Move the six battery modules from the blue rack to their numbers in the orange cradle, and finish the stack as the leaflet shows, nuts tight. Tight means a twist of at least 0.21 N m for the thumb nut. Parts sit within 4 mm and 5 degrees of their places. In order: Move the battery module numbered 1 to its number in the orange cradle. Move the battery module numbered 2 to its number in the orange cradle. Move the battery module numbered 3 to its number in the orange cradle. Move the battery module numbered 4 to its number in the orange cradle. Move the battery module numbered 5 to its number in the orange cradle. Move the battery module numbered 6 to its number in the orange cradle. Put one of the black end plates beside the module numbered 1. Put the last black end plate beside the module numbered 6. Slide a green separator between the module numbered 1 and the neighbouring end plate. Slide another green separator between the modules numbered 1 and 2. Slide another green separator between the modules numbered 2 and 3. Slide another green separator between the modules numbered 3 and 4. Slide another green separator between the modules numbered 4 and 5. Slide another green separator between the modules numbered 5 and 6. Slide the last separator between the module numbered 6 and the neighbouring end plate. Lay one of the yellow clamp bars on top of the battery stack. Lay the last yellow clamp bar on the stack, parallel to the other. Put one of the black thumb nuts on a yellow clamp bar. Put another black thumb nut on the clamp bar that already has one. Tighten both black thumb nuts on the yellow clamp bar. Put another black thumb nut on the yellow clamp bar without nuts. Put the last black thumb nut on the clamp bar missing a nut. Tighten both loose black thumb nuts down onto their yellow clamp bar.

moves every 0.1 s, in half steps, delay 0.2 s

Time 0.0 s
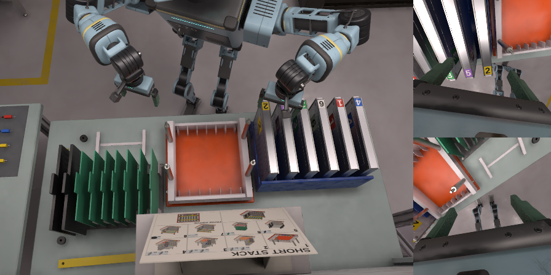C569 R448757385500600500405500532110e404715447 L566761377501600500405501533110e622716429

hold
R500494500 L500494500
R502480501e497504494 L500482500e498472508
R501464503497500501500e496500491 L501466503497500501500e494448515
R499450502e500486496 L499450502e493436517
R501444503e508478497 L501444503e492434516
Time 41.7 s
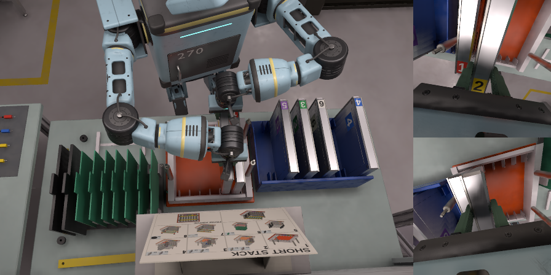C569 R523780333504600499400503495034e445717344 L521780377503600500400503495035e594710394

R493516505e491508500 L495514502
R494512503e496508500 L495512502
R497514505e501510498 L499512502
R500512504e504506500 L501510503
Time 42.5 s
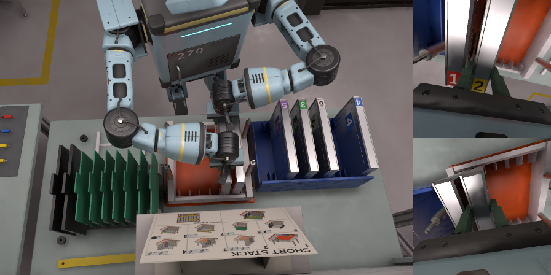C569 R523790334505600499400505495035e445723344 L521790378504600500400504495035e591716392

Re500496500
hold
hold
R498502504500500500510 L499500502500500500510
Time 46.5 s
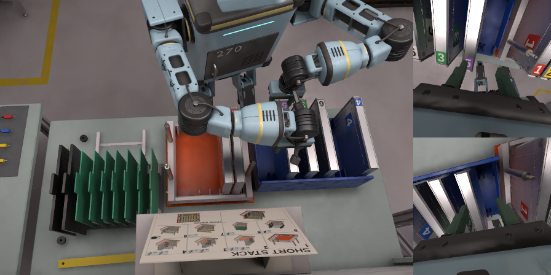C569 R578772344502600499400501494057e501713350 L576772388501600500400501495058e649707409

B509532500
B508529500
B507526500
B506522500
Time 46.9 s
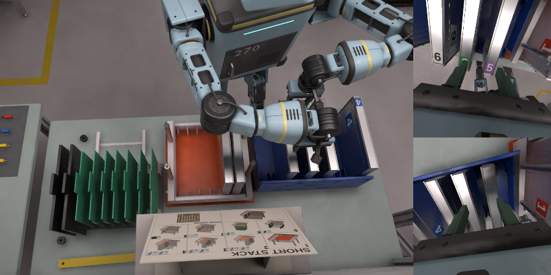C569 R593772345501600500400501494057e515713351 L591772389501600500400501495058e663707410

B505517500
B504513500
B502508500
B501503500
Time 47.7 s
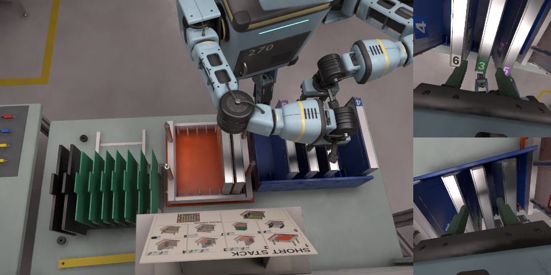C569 R601772346502600499400502494057e524713351 L600772389501600500400501495058e672707410

hold
hold
hold
R498518499500500500496 L498516499500500500496
R496536498 L496536498
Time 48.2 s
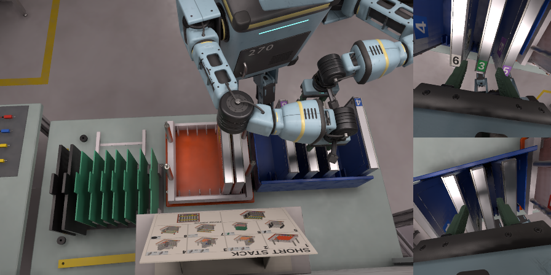C569 R602772346502600499400502494057e524713351 L600772389501600499400501495058e673707410

R496552498 L494552499
R496558498 L495558497
R496560498 L496560500
R498556499 L497556501
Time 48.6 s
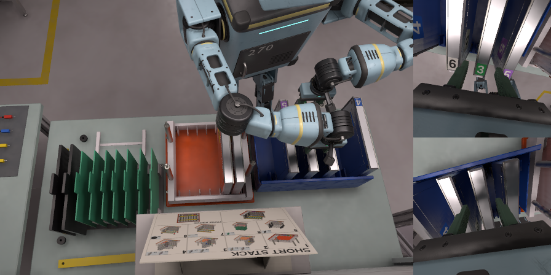C569 R601781345501600500400501494053e524719351 L599780389501600500400501495054e671713408

R500546500 L500546500
R500534500e504514502 L501534498
R500518500e502504501 L500520500
R500506500e502500501
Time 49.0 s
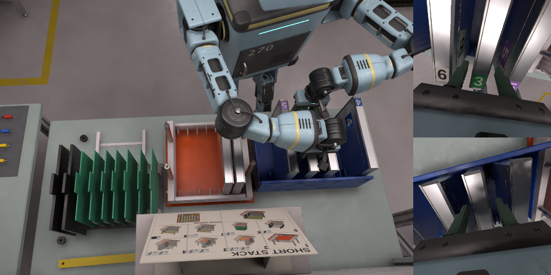C569 R601792345501600500400501494053e524725351 L599792389502600500400502495054e670719407

hold
R500500500500500500460 L500498500500500500460
R500500500502500501460 L500500500500500500460
R500500500500500500460 L500500500500500500460
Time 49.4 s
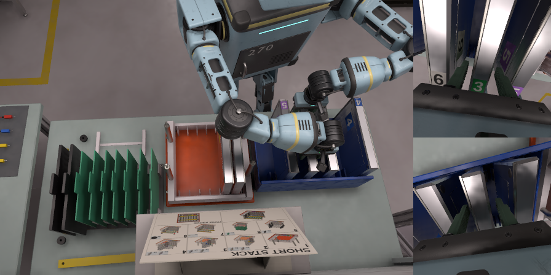C569 R601793345501600499400501494053e524725351 L599793389501600499400501495054e670720407

R500500500500500500460 L502500501500500500462
hold
hold
R499498502 L500498500
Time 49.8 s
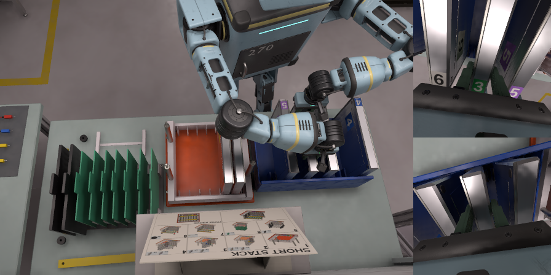C569 R601793345501600500400501495034e525725351 L599793389501600499400501495035e671720407

R499490502 L500490500
R499480502 L499480502
R497464501 L499464502
R498446499 L500446500500500500500e502462505
R500428500 L498432499e503450508
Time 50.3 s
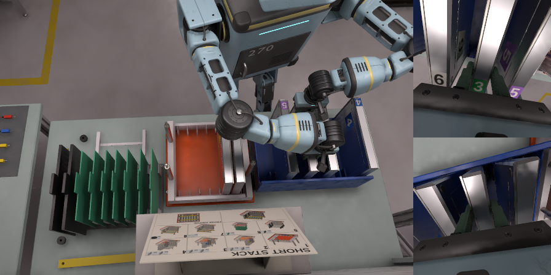C569 R601793345501600501400501495034e524724351 L599792389501600500400501495035e671719407

R499408502498498499500 L499410502
R499394502 L499396502
R500388500e497442505 L500392500
R499390502e499442506 L499392502
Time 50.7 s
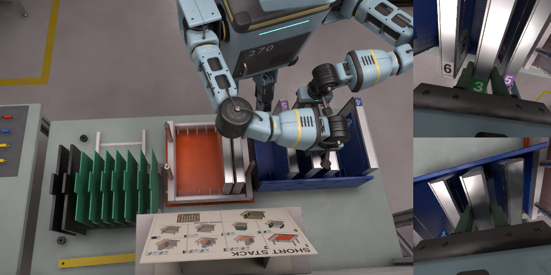C569 R601778345501600501400501495034e523716351 L599777389501600501400501495035e672709409

R499388502e500442509 L499390502
R499386502e502444513 L499390502
R499386502e503444515 L499390502
R499388502e507446517 L499390502
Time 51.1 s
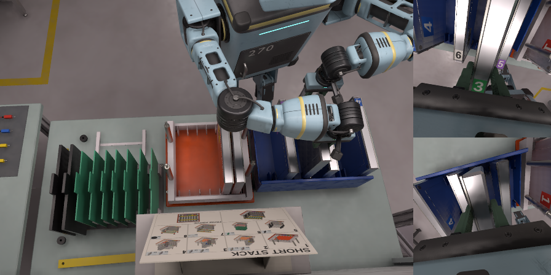C569 R601756345501600501400501495034e524704353 L599756389501600501400501495035e671697413

R497392501e509450518 L497394501
R496400500e506452519 L494402499
R490412497e500460518 L490416497
R480432492e489468512 L480434492
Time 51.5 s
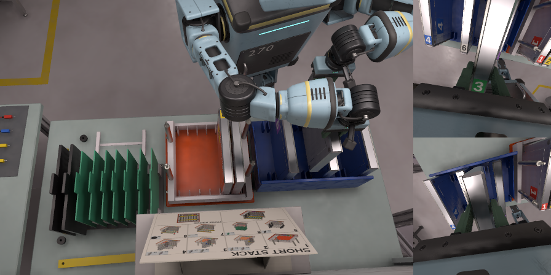C569 R600735345501600500400501495034e525694356 L599734389501600501400501495035e669687416

R468444483e477474506 L468446483
R456464477e466488496 L456466477
R450476474e459494492 L450476474
R458484478e463496494 L458484478
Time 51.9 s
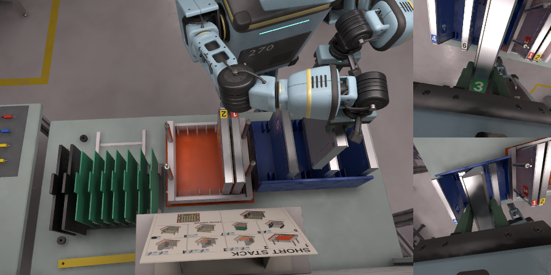C569 R596723342502600500400502495034e521690357 L594722386501600500400501495035e662681413

R467488485e471498494 L467488485
R485488494e485500499 L484490496
Re496498500
L502488505
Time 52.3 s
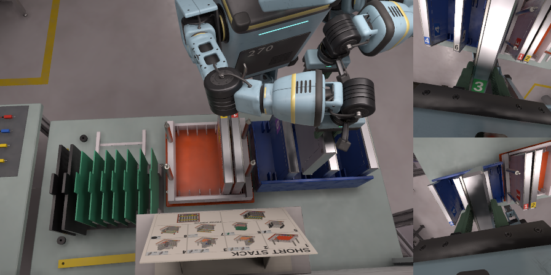C569 R587722337501600500400501495034e515690355 L585721381501600501400501495035e655681409

R500490504
hold
B499498500
B498494500
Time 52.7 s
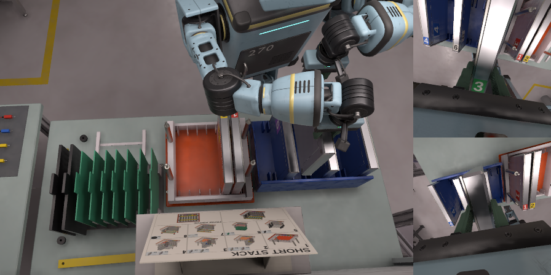C569 R587722337501600500400501495034e515690355 L586721382501600500400501495035e655680409

R498488504 B497489500
B496485500
B495481500
B494477500
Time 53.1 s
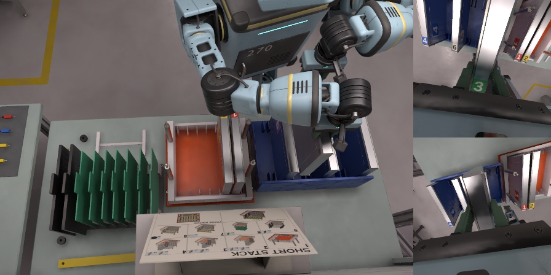C569 R585722337501600499400501495034e511690355 L583721382501600500400501495035e651680409

B493473500
B492470500
B491468500
B490466499
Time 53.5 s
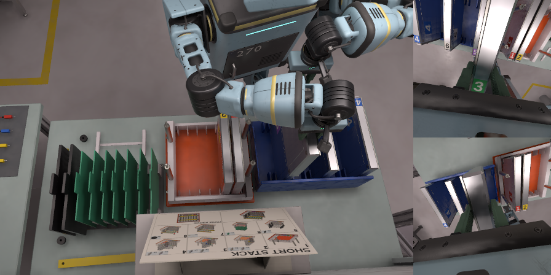C569 R574722336501600499400501495034e499690354 L572721381500600500400500495035e640680408

B490464499
B490463500
B489462500
B489461500
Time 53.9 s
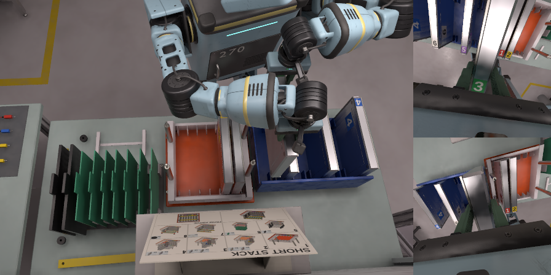C569 R558722335501600499400501495034e483690353 L556721380500600500400501495035e624680407

B490462500
L498488504 B490463500
B490464500
B490466500
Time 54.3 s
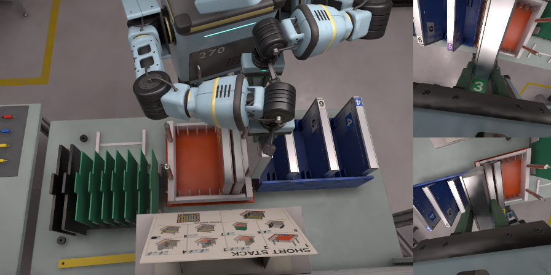C569 R540722334501600500400501495034e466690352 L539721379501600500400501495035e607680406

B491469500
B492471499
B493474499
B494478500
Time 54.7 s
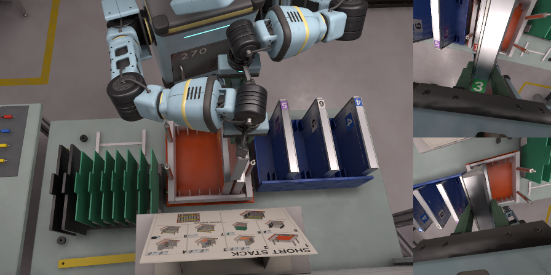C569 R525722333501600500400501495034e452690351 L523722378501600500400501495035e592680405

B495482500
L502488505 B496486500
B497490500
B498494500
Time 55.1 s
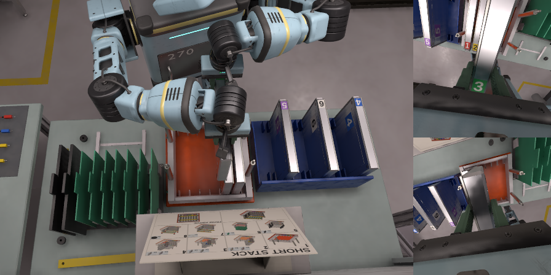C569 R516722333501600500400501495034e443690351 L514722377501600500400501495035e584680405

hold
hold
hold
hold
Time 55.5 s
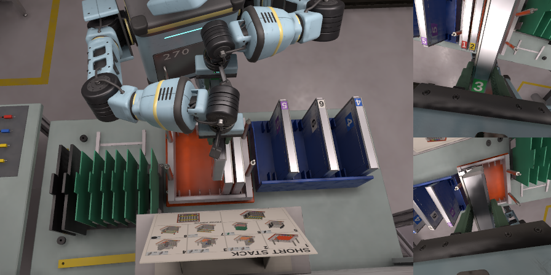C569 R513722333501600500400501495034e442690351 L512722377501600500400501495035e582680405

hold
hold
hold
hold
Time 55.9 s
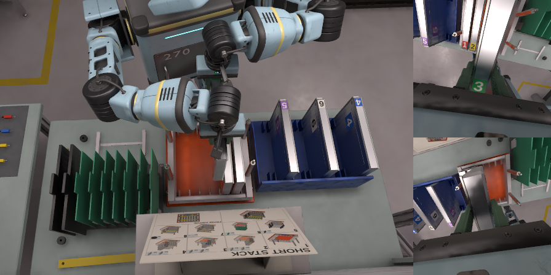C569 R514722333501600500400501495034e442690351 L512722377501600500400501495035e582680405

R500504504500500500500 L500504504500500500500
R497520505 L497520505
R497534505 L498532504
R498536504 L498536504
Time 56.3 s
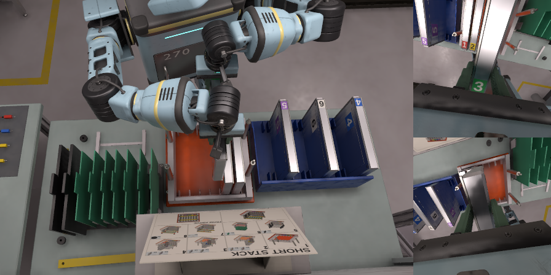C569 R514724333501600499400501495034e441692350 L512724377501600500400501495035e583682404

R498548504 L498548504
R500562504 L500562504
R498576504e489538487 L500574504e507536486
R498582504e490540488 L499580502e504538484
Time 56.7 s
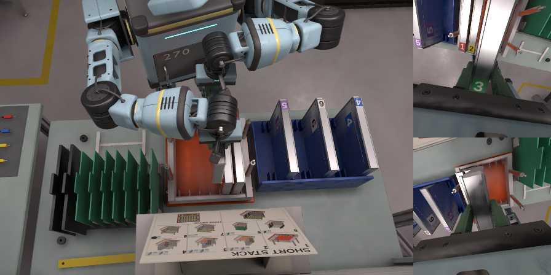C569 R514737333502600499400502495034e439699347 L512736377500600500400500495035e584688402

R498580504e494540490 L498578504e501538485
R498574504e497538494 L500574504e500536487
R499562506e498532495 L500562504e498532490
R498550504e499526497 L500550504e498526490
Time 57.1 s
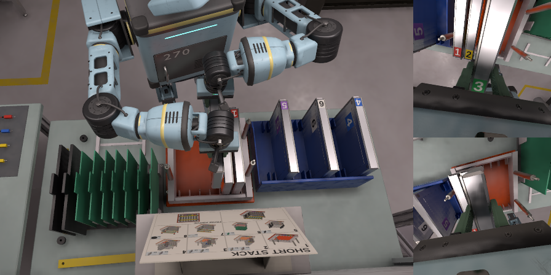C569 R514757333502600499400502495034e437709345 L512756377501600500400501495035e585698398

R498534504e501518498 L498534504e497518494
R498522504e501512498 L500522504e496512495
R498504504e502502501 L500504504e496502498
Re502498501 L500494504e498498499
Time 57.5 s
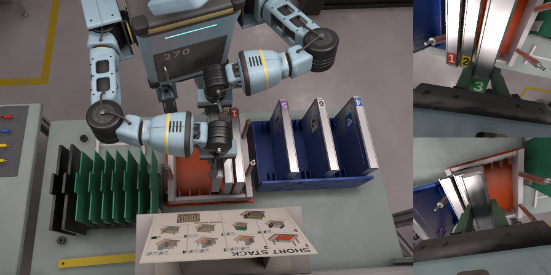C569 R514769333502600500400502495034e436714344 L512769377501600500400501495035e585704396

Le497494501
hold
hold
hold
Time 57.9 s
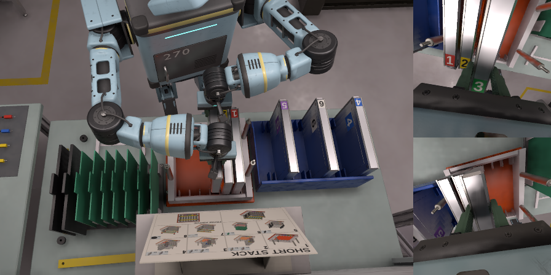C569 R514771333502600500400502495034e437715344 L512770377501600500400501495035e585704396

R498506504 L498506504
R495526504498500499500e496514500 L496526503499500497500e490512493
R494538503499500497500e492520498 L495536504e486518488
R495530502e492516498 L495530502500500496500e485514490
R495524502499498497500e492514498 L493524501e485510490
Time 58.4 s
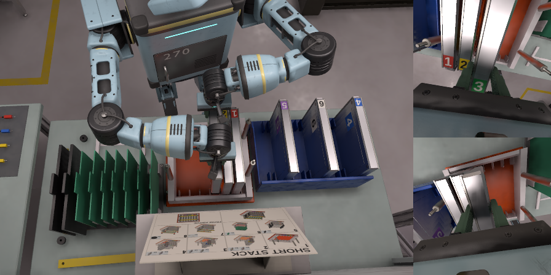C569 R513777333503600499400503496034e435718343 L512776377502600500400502495035e584708395

R494518503499500497500e489512499 L494518503500500496500e482508491
R494516503499500497500e491508500 L494512503e486508493
R494514503e496506500 L495512504501500498500e489508494
R496514503e500508500 L498512504e495508497
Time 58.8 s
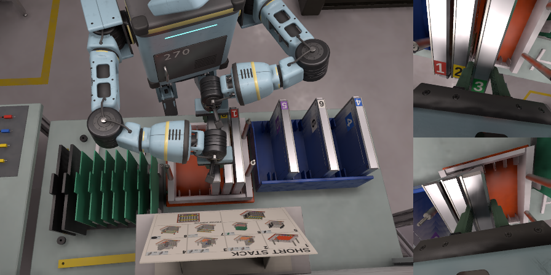C569 R512784333505600499400505495034e433722343 L511784377504600500400504495035e581711392

R500514504e504508500 L500514504e498508499
R500510504e509504500 L501510503e502508501
R501506503501500503500e511502501 L501506503499500502500e504506502
R501504503501500503500e509502500 Le504504502
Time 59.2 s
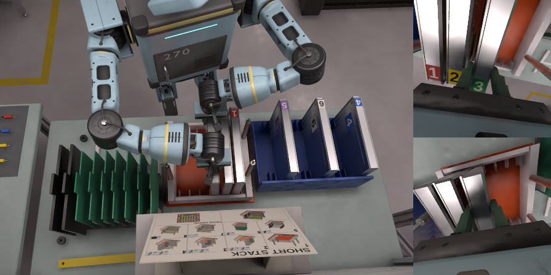C569 R512789333506600499400506495034e434725343 L510789377505600500400505495035e580714392

Re503500499 L499494502e500498500
Le498494499
Le498494499
Le498494499
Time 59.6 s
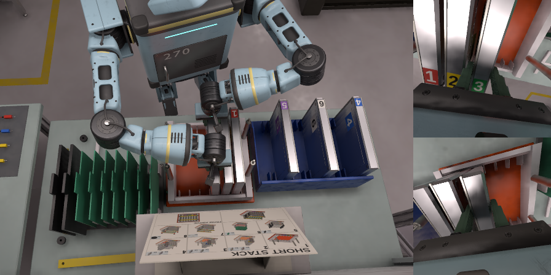C569 R513791333505600499400505495034e435726343 L511791377504600500400504495035e581715392

hold
R496502503500500500510 L499502502500500500510
R496502503500500500504 L499502502500500500504
R499504502
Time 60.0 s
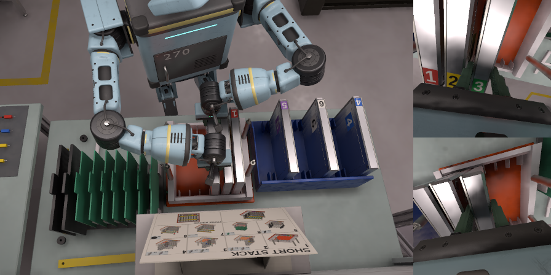C569 R513791333505600499400505495035e434726343 L511791377504600500400504495035e581715392

hold
R500498500 L502498501
R498482499 L500484500e501482503
R498464499 L498466499
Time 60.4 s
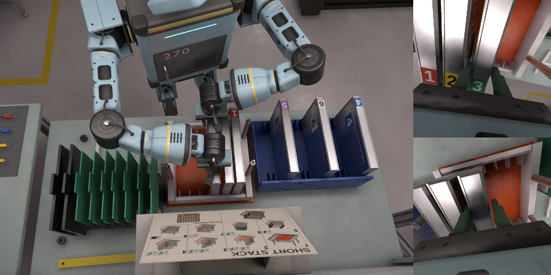C569 R513792333505600499400505495039e434726343 L511791377504600500400504495039e581715392

R498452499 L498456499
R497452501e498468499 L501454503
R504442502 L505442503
R512434504499498502519 L512438504498500499519
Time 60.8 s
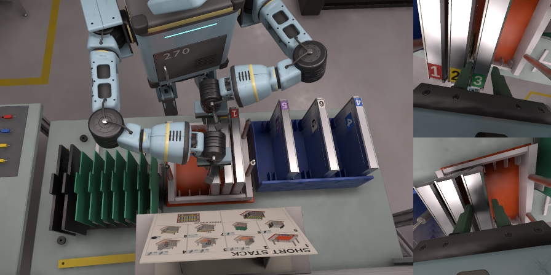C569 R512785334505600499400505495039e434721343 L510785377504600500400504495039e581710393

R528450510501498503500 L528450510499500502500
R543468516501500503500 L545468517
R562484524 L561484521501500503500
R570492526498500504500 L568494525
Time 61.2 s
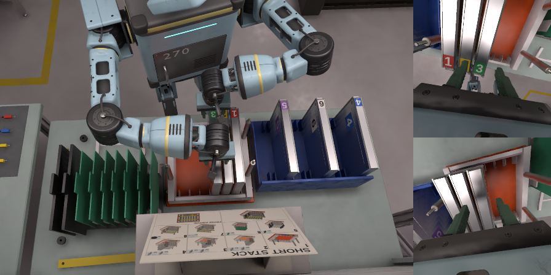C569 R516774335504600500400504494057e440716344 L515773379503600500400503495058e588705398

R560498523 L560498523499500502500e558496549
R545498517499500502500 L544498519499502502500e543496538
R523498508 L522498509
hold
